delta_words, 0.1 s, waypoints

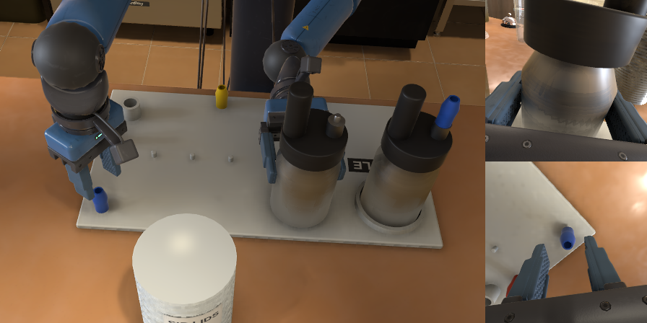R -175 645 507, 0 100 1, -57 1 -82, 44. L 126 641 529, 10 8 -99, -99 0 -10, 91. Camera 736, 4 76 65, 100 -5 0

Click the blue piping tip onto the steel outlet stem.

R left 5 down 10 away 1 tipaway 0 L down 6 away 2 cw 1 close 9
